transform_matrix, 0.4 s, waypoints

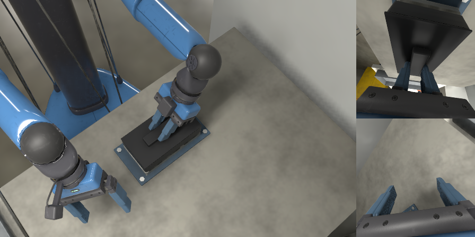R 548 -27 123, 50 21 -84, -23 -91 -36, 94. L 410 157 89, 15 -55 -82, 97 26 0, 27. Base. Camera 762 52 981, -37 16 -91, 40 92 0
right matrix: 0.835 -0.227 0.501 0.548 -0.370 -0.906 0.206 -0.027 0.407 -0.358 -0.840 0.123; gripper: 0.094
left matrix: -0.213 0.965 0.152 0.410 0.794 0.262 -0.549 0.157 -0.570 0.004 -0.822 0.089; gripper: 0.027
base: 0.000 0.000 0.000

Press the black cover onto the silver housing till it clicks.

right matrix: 0.835 -0.227 0.501 0.548 -0.370 -0.906 0.207 -0.027 0.407 -0.358 -0.840 0.123
left matrix: -0.214 0.965 0.152 0.410 0.793 0.262 -0.549 0.157 -0.570 0.003 -0.822 0.079; gripper: 0.000
